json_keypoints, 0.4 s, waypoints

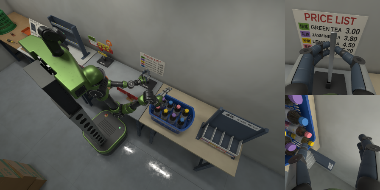R 465 -539 378, 90 -20 -39, 43 29 85, 126, tips 0 -75 146, 12 74 147, -12 74 147. L 661 -162 221, 97 22 0, 22 -97 -1, 9, tips 0 13 145, 12 -13 146, -12 -13 146. Base. Camera -133 -806 1442, 38 35 -86, 66 -75 -1
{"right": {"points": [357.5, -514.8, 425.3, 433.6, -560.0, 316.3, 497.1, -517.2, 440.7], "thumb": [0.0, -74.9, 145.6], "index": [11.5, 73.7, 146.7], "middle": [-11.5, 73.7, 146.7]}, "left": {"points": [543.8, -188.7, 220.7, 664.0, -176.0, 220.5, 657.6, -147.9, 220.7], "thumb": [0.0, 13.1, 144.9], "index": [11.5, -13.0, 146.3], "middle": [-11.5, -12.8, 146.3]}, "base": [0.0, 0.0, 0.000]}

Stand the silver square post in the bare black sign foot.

{"right": {"points": [357.4, -514.7, 425.4, 433.5, -560.0, 316.4, 497.0, -517.1, 440.8], "index": [11.5, 73.6, 146.8], "middle": [-11.5, 73.6, 146.8]}, "left": {"points": [546.2, -186.9, 210.4, 665.4, -169.9, 209.4, 661.0, -150.4, 209.8], "thumb": [0.0, 1.7, 140.0], "index": [11.5, -2.8, 143.2], "middle": [-11.5, -3.4, 143.1]}, "base": [-0.1, -0.3, 0.000]}
